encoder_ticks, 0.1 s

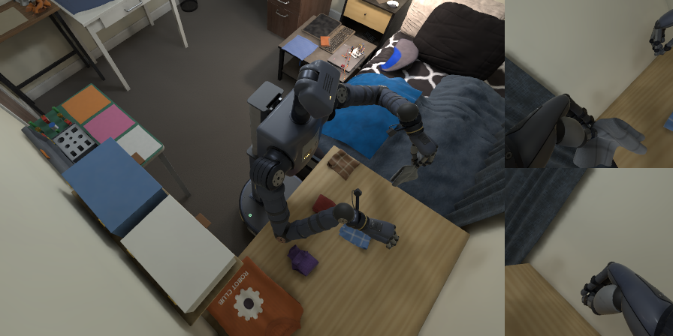R joints 25 14 -20 131 8 -78 17, 551 -105 280, 55 15 -82, 79 22 57, 0, tips 14 42 124, 22 52 126, 4 50 126, -13 52 122, -28 53 109. L joints 42 54 -20 133 53 -81 32, 502 215 325, 32 -11 -94, -89 31 -34, 0, tips 16 -38 125, 23 -52 126, 2 -52 126, -13 -48 121, -28 -49 109. Torso joints 721. Base. Camera 301 -566 1310, -29 33 -90, 79 62 -3
2331,2204,1823,3538,2143,1162,2239,0,14,42,124,22,52,126,4,50,126,-13,52,122,-28,53,109,2523,2666,1825,3560,2654,1127,2416,0,16,-38,125,23,-52,126,2,-52,126,-13,-48,121,-28,-49,109,721,0,0,2048

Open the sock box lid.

2332,2210,1818,3540,2138,1166,2249,0,14,46,123,22,50,125,4,49,125,-13,52,122,-28,53,109,2533,2662,1822,3564,2645,1115,2428,0,20,-76,106,18,-30,116,4,-41,120,-13,-47,121,-28,-49,109,720,0,0,2048
